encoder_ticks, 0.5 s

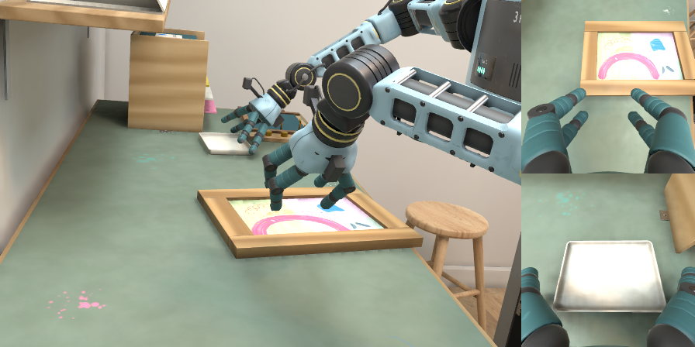R joints 55 94 -90 99 -84 12 -100, 482 -494 22, 69 10 -72, 14 -99 -1, 112, tips 19 -91 115, 19 94 113, -19 94 113, -19 -94 113. L joints 47 58 -52 114 -90 69 -124, 453 127 118, 11 -57 -82, -98 -19 0, 59, tips 19 38 131, 19 -37 131, -19 -37 131, -19 38 131. Torso joints 672. Base. Camera 641 898 396, -16 -94 -31, -99 13 10
2674,3118,1028,3171,1087,2180,911,112,19,-91,115,19,94,113,-19,94,113,-19,-94,113,2586,2706,1461,3346,1020,2831,636,59,19,38,131,19,-37,131,-19,-37,131,-19,38,131,672,0,0,2048

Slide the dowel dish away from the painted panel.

2672,3115,1026,3168,1086,2176,912,111,19,-78,123,19,81,122,-19,81,122,-19,-81,121,2586,2706,1461,3345,1021,2831,636,59,19,38,131,19,-38,131,-19,-38,131,-19,37,131,672,0,0,2048
